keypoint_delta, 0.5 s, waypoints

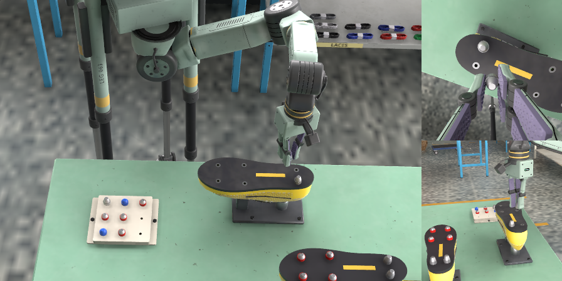R 229 1253 1049, -1 100 0, -92 -1 -38, 15. Base. Camera 1460, 3 76 65, 100 -4 0

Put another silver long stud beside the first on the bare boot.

R525518508496500500509500501 B500500500
